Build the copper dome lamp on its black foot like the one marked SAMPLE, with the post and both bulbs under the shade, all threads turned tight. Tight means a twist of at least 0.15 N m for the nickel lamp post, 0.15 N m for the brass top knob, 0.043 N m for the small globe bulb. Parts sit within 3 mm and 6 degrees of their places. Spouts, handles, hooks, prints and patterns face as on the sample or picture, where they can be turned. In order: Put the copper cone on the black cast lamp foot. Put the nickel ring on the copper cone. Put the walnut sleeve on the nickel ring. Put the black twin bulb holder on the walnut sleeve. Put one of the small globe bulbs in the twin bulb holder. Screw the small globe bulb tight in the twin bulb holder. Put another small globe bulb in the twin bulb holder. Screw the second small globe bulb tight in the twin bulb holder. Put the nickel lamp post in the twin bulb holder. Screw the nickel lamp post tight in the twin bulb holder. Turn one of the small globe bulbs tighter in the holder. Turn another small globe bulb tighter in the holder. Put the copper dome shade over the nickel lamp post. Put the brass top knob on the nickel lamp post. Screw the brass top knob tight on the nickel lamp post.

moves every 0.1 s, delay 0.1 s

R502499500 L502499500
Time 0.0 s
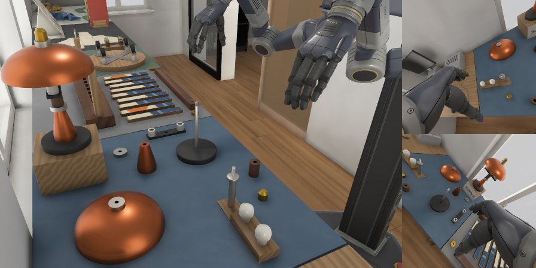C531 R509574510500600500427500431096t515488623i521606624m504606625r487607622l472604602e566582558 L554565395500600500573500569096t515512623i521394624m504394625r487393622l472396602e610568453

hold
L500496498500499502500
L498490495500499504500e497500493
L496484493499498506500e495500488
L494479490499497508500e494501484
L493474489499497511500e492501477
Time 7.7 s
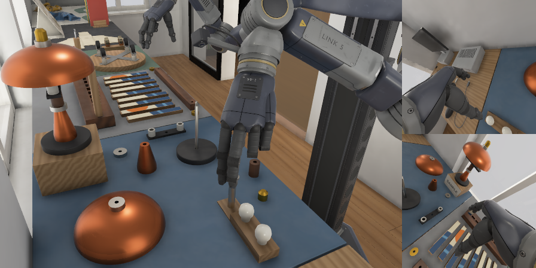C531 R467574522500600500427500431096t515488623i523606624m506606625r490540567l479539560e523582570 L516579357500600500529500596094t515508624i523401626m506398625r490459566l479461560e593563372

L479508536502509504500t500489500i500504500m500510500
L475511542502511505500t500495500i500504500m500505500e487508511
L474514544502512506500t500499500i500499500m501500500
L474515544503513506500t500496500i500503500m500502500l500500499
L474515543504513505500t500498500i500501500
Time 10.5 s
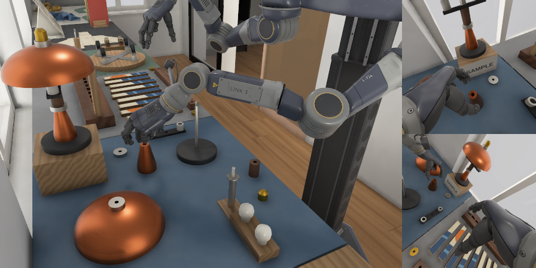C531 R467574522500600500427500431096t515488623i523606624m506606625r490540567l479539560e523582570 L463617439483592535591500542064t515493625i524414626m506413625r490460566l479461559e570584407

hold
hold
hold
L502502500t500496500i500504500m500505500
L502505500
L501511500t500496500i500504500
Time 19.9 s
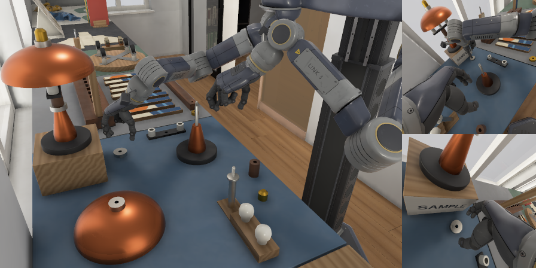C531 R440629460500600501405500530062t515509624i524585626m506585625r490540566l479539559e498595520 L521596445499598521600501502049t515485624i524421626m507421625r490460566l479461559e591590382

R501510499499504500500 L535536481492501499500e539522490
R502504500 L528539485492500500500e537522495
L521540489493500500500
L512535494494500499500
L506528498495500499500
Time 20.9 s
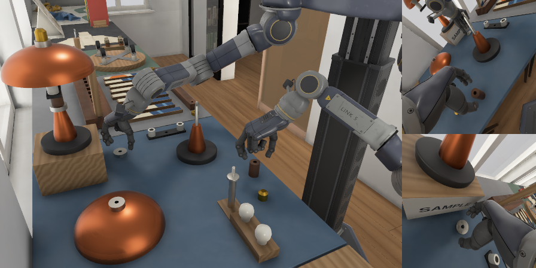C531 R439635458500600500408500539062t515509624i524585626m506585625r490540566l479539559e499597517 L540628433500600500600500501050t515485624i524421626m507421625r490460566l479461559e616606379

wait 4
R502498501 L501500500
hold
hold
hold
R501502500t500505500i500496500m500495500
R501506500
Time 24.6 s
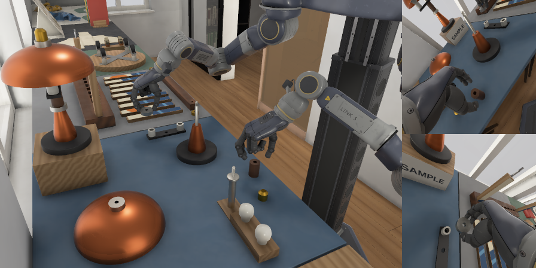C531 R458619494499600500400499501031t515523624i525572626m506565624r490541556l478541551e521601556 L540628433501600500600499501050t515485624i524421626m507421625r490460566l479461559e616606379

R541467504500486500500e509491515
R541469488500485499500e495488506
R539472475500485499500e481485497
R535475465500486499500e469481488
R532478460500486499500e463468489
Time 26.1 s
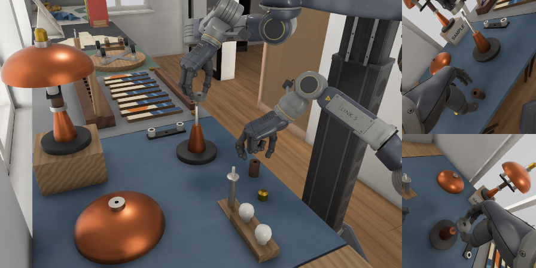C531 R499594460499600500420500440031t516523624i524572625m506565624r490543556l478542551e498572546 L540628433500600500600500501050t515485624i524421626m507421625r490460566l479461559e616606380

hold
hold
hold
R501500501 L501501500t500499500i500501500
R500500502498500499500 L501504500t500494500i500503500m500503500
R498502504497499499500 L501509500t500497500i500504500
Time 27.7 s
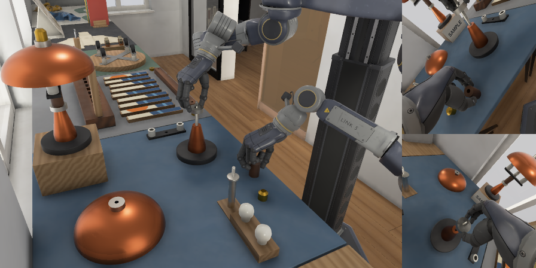C531 R497606462502600495420498440031t515523624i524572625m506565625r490543556l478542551e507585553 L540636433500600500600500501025t515474625i524434626m506433626r490460566l479461560e621609381

R501521500 Lt502484496i499507498m500505498r500500497l500500497
R501515500 Lt502483496i499508498m500505497l501500497
R501508501 Lt501485496m500506497r500500497
Li499509498m499507497r500500497l501499498
R501500500 Ll500500498
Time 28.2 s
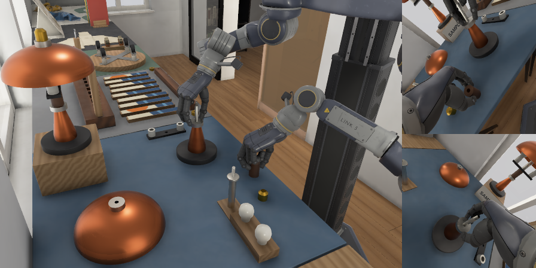C531 R497616462502600495420498440031t515523624i524572625m506565625r490543556l478542551e512590556 L540636433500600500600500501022t515472624i524435625m507434625r490460563l479461557e621609381

Rt504520495i497483496 Lr500500497l500500498
Lr500500497l500500498
hold
Lt502485496i498509497r500499497l500499498
Lt502484496l500499498
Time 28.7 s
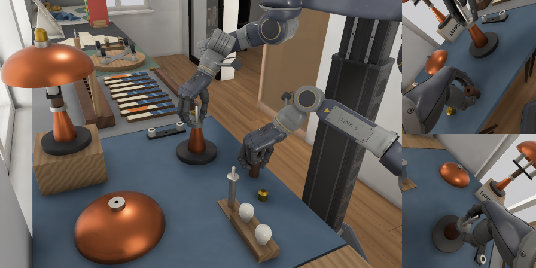C531 R497616462502600495420498440031t516523624i524572626m506565625r490543556l478542551e512590556 L540636433500600500600500501022t514472624i524435626m506434625r490460559l479460554e621609381

L501500501
Lt502483495i498510497r499499499l500499499
Lm501507497
Lt503482495r499499499
Rt501520494 Lr500498499
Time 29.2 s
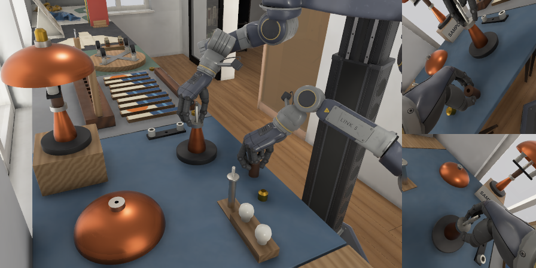C531 R497616462502600495420498440031t516523624i524572626m506565625r490543556l478542551e512590556 L540636433500600500600500501022t514472624i524435625m506434625r490458556l478458551e621609381

Rt500510498i499491498m500499500 Lt503483495
Rt501500500i500499500m500499500 Lm499507498
Rt501498500i500502500m500502500
Rt500498500i500503500m500503500 Lt502484495i499509497m500506498
Rt500497500i500504500m500505500
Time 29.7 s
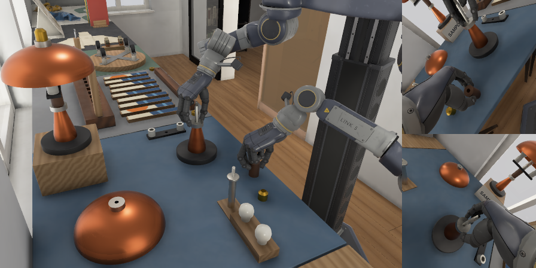C531 R497616462502600495420498440033t516521624i524573626m506565625r490543556l478542551e512590556 L540636433500600500600500501022t515472624i524435625m506435625r490457556l478458551e621609381

Rt500493500i500507500m500511500r500499502l500499501
Rt499493500m500512500r500497503l501498505
Rr500498506l500499504
Rr500499504l501498504
Ri500500499r500500503l501499504
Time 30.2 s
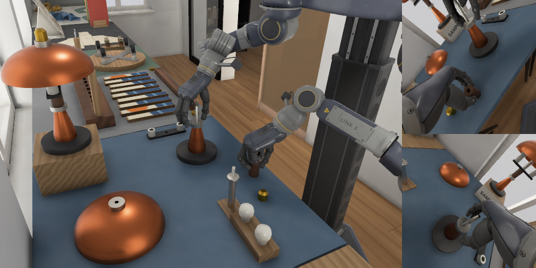C531 R497616462502600495420498440052t516513624i524581626m506579625r490540560l478540554e512590556 L540637433500600500600500501022t515472624i524435625m506434625r490457556l478458551e621609381

Rm501501500r500500502l501499504
Rr500500502
R501496501r500500502 L501498500
R502492500r500500502 L501495500
R502484500r500500502 L499489501
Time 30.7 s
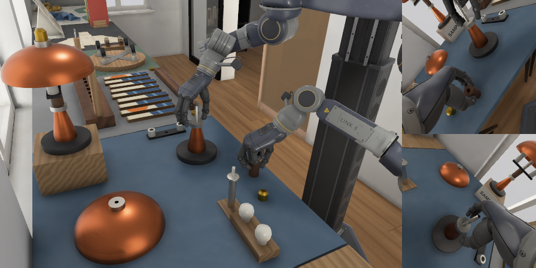C531 R497616462502600495420498440054t515513624i524581625m507581625r490540564l479539559e512590556 L540636433500600500600500501022t515472624i524435625m506434625r490457556l478458551e621609381

R501473500 L496482503
R501467500e484479493 L491475507
R501465500e483476492 L484468511
R500470501t500499500m500501500e487480494 L478463515
R498478503500499500500 L475460518
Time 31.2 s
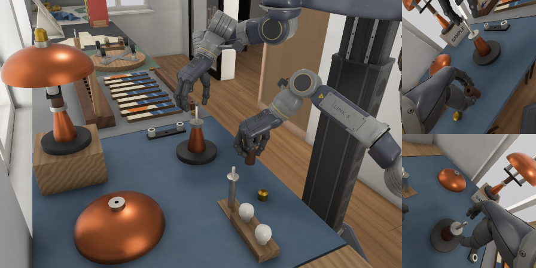C531 R497602462502600495420498440054t515513624i524581625m507581625r490540566l479539559e505582553 L536625436500600500600500501022t515472624i524435625m506434625r490457556l478458551e610604381

R491487508 L473460519e453469510
R483497515501498501500 L472460520e457467512
R474506522502498501500 L472460520
R467514527501497500500 L471461520
R464519530501497500500 L471463520
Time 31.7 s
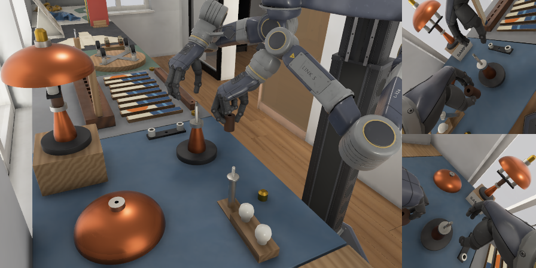C531 R489597468501600496422499438055t515512624i524581625m507582625r490540566l479539559e509580557 L520604446500600500600500501022t515471624i524435625m506434625r490457556l478458551e585587387

R463522530502497501500e526515517 L470465520t503484495i498510497
R465523528502497502500e522512513 L472470519
R468524526502497502500e518512508 L475476517
R474523522501497501500e513511504 L479485514
R481521516501498501500 L484496511
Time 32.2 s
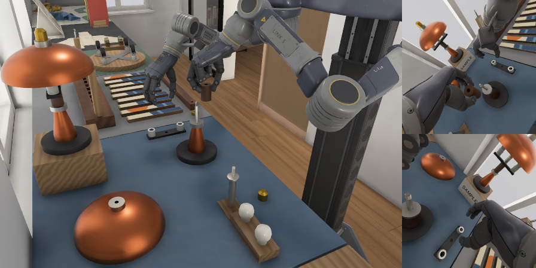C531 R471608482501600498425500434055t515512624i524581625m507582625r490540566l479539559e522589565 L505588456500600500600500501022t515472624i524435625m506434625r490457556l478458551e570572400

R488516510501499501500 L490504507
R495511505 L497507503
R499506502 L501506500
R501502501
L501500500
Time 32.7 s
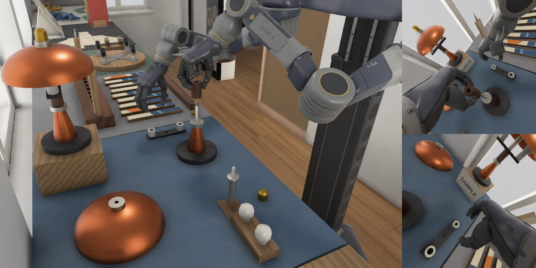C531 R463618489500600500427500431055t515512624i524581625m507582625r490540566l479539559e525593566 L499588460500600500600500501022t515472624i524435625m506434625r490457556l478458551e568571404

R501499500
hold
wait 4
L502499500
hold
hold
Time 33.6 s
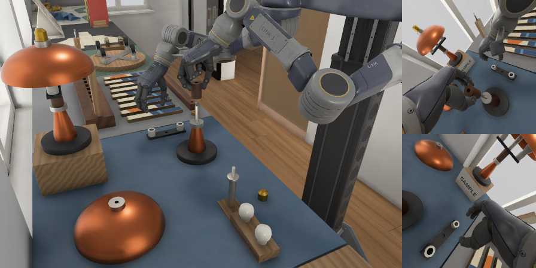C531 R463618489500600500427500432055t515512624i524581625m507582625r490540566l479539559e525593566 L499588460500600500600500501022t515472624i524435625m506434625r490457556l478458551e568572404

L502501499
L502503499
L502505499501500501500
L503507500
L502509500501500501500
L502509500e502504498
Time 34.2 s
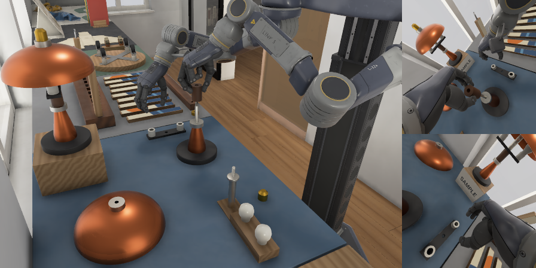C531 R463618489500600500427500432055t515512624i524581625m507582625r490540566l479539559e525593566 L499590460499600501600501501022t515472624i524435625m506434625r490457556l478458551e569574403

L502511500e503505497
L501513500e503507498
L501518500e503509499
L502522500
L502522500
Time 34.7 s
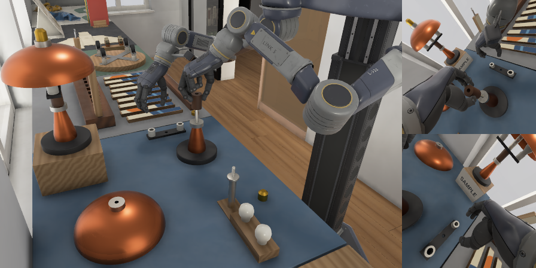C531 R463618489500600500427500432055t515512624i524581625m507582625r490540566l479539559e525593566 L499598460499600501600501501022t515472624i524435625m506434625r490457556l478458551e571577402

L502521500
L502515500
L502509500
hold
L502501500
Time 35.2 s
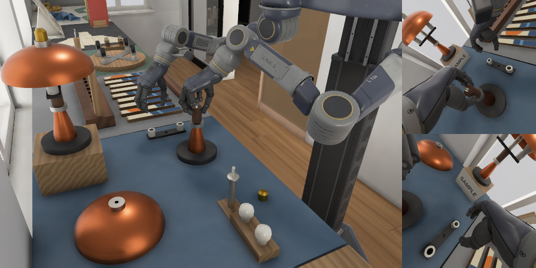C531 R463618489500600500427500432055t515512624i524581625m507582625r490540566l479539559e525593566 L499607460499600501600501501022t515471624i524435625m506434625r490457556l478458551e573583401

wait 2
Lt501488497i498509498m500505498
Lt500496499i499503499m500502499
Lt500501500i500499500m500499500
L501499500t500502500i500498500m500498500
Lt500503500i500497500m500497500
Lt500504500i500496500m500496500
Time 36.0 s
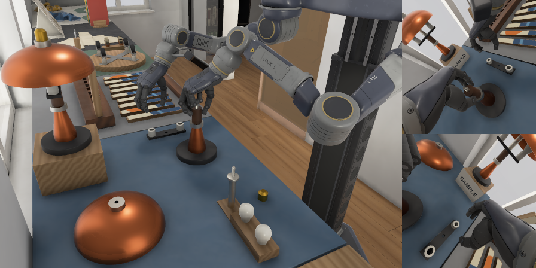C531 R463618489500600500427500432055t515512624i524581625m507582625r490540566l479539559e525593566 L499608460499600501600501501026t515473624i524433626m506432625r490457556l478458551e573583401

Lt500507500i500494500m500494500r500502504l501502502
Lr500501503l501503503
Lr500502506l500502505
Li499499500r500501504
Lr500500504l500500503
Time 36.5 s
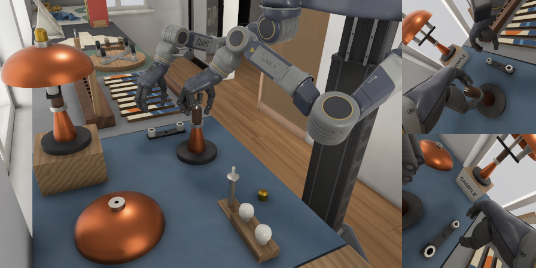C531 R463618489500600500427500432055t515512624i524581625m507582625r490540566l479539559e525593566 L499608460499600501600501501039t515480624i524426625m506426625r490458560l479461554e573583401

Lr500500502
L502498500r500500502l501500502
L502494500r500500502
Rt500503500i500497500m500497500 L501488500r500500502l500500502
R500501498t500505500m500498500 L501479500r500501501l500500501
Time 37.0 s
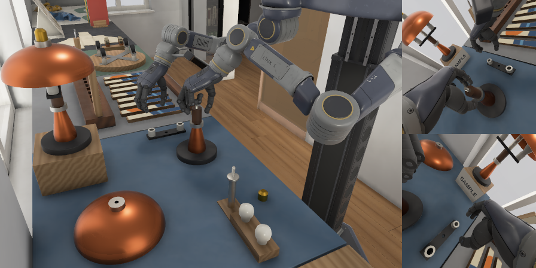C531 R463618489500600500427500432055t515512624i524581625m507582625r490540566l479539559e525593566 L499606460499600502600501501040t515481624i523426625m506426625r490459565l479461559e573583401

R499504495500501500500t500503500m500498500 L502472499t500505500i500495500m500496500r500501501
R497510492500506500500t500505500i500498501m500498500 L506473494t500508500i500492500m500493500e497485496
R496516491500510501500t500510499i499495500m500495499r500500498l500501498 L512479488e503489488
R497519492500513501500t500499500i500500501m500499500r500501500l500500501 L520487476i500497500
R499519494500515500500i500502500r500500501l500500501 L528495466
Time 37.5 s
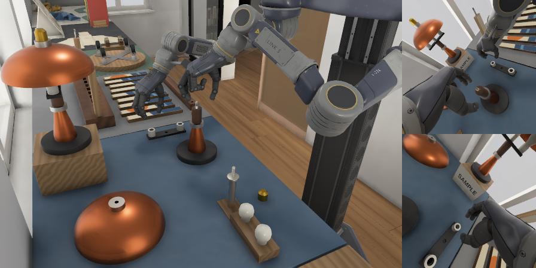C531 R461622486500600500422500438043t515519624i524577625m507577625r490540565l479539559e524595563 L501595457499600501600501501053t515487624i523419626m506420625r490460566l479461559e572577399

R500516496500514500500 L533504460m500499500
R500513498500511500500 L535508458
R501508500500507501500 L535511458499500499500e537517470
R501505500500504501500 L534514459e541517472
L534516459
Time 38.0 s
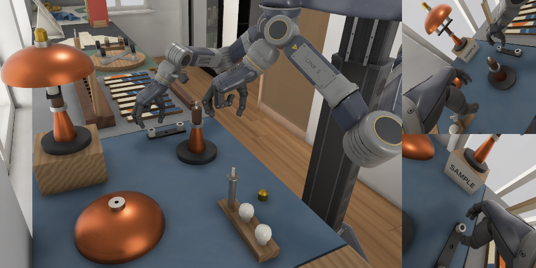C531 R460631484500600500410500456048t515516624i524578625m507578625r490540566l479539560e525601559 L518597436498600501600502502055t515489624i523418626m506418625r490460566l479461559e588585383

L534517459500500499500
R501499501501500500500 L533518459
L532519460499500499500e551521491
L531520463e550519496
L528521467e548519502
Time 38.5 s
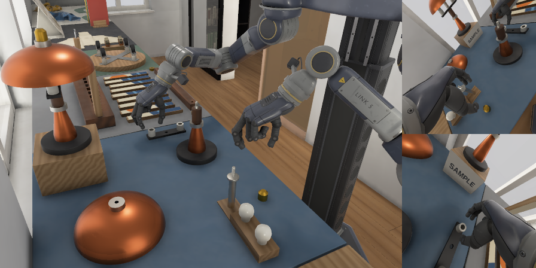C531 R460632485500600500409500458048t515515624i524578625m507578625r490540566l479539560e525602559 L537608412499600500600501502055t515489624i523418626m506418625r490460566l479461559e615598374

L523519473
R501499500 L517516479
L511513487
R501499500 L506509494
L503505498
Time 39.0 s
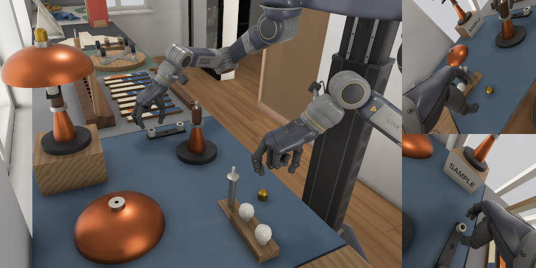C531 R460631484500600500409500458048t515515624i524578625m507578625r490540566l479539560e525602559 L547617400499600500600501501055t515489624i523418626m506418625r490460566l479461559e635606377

hold
hold
hold
R501503500t500505500i500495500m500496500
R501507500e502501501
R502513500t500505500i500495500m500496500e504504500
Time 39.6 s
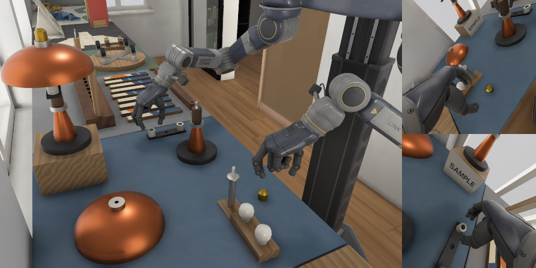C531 R460632484500600500409500458043t515518624i524576625m507576625r490540566l479539560e525602559 L547618400500600500600500502055t515489624i523418626m506418625r490460566l479461559e636607378

R502516500t500502500i500499500m500499500e506507499
R501514500t500508499i500496500m500497500r500501498l500500499e506507498
R501509500t500504500i500495500m500496500r499500500l501500500e504504498
R501504500t500503500i500495500e502502499
Rt500502501i500495500m500496501r500500501e500501500
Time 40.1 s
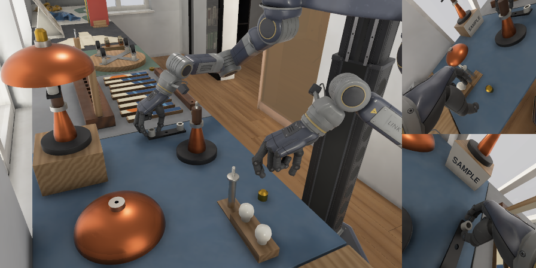C531 R460639484500600500409500458030t515525624i524569625m507571625r490540566l479539559e528604559 L547618400500600500600500501055t515489624i523418626m506418625r490460566l479461559e636607378

Rt500503500i500495500m500496500
R501499500t500504500i500495500m500495500
Rt500505500i500495500m500495500
Ri500495500m500495500
Rt500499500i500499500m500495500
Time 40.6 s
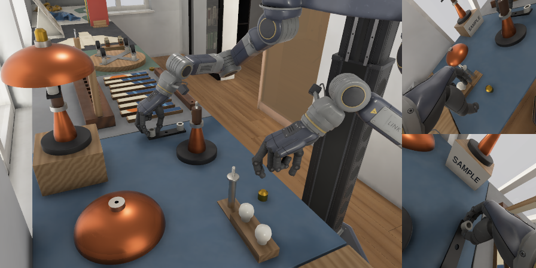C531 R460639484500600500409500458020t515529625i524563626m507564625r490540566l479539560e528605559 L547618400500600500600500502055t515489624i523418626m506418625r490460566l479461559e636607378

Rt500505499i499497499m500498499
Rt501513496i499494498m499496498r500500497l500500498
Rt501519494i499492497m499495497l500500497
Rm500494497r500500497
Ri498491497m500493497r500500497l501500497
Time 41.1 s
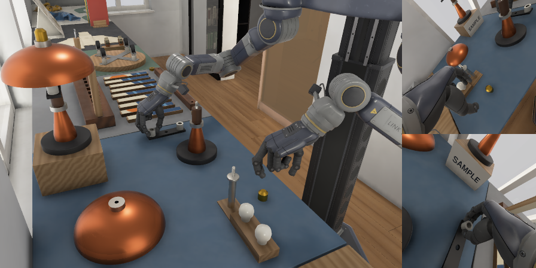C531 R460639484500600500409500458017t515530624i524561625m506563625r490540564l479539557e528605559 L547618400500600500600500502055t515489624i523418626m506418625r490460566l479461559e636607378

Rm500492497r500500497
Rt502516495r500500497l501501498
R501498500r500500497l500500498 L501498500
R501495500e499496500 L501495500e499494498
R501490500t503516495r500501497l500500498e500490500 L501491500e499489499
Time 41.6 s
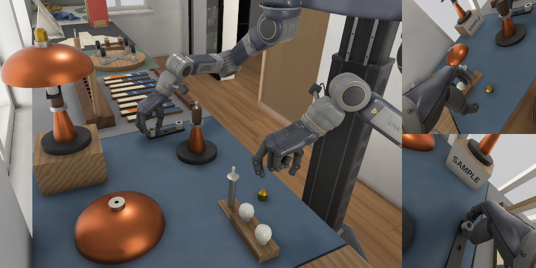C531 R460639484500600500409500458017t515531624i523561625m507563625r490540559l479539554e528605559 L547617400500600500600500502055t515489624i523418626m506418625r490460566l479461559e635607378

R501485500e500485500 L501486500e500485500
R501481500e500481500 L501482501e499482500
R501477500r499501499l500501499e499479500 L502478501e498479499
R501473500e498478500 L502474500e497476497
R501474500t502518494i499491497m499491496r500501499l500501499e498478500 L501474500e497477498
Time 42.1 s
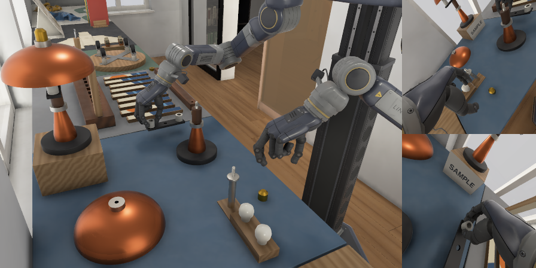C531 R460629484500600500409500458017t515530624i523561625m507563625r490541557l479540552e528596559 L547608400500600500600500502055t515489624i523418626m506418625r490460566l479461559e635599377

R501477500r500502499l500501499e499479500 L501478500e498479500
R501479500m499491497e500480500 L501480500e499480500
R501480500m500492497l500501500e500480500 L501481500e500480500
R501479500e500480500 L501480500e499480500
R501480501e500480500 L502481500e500480500
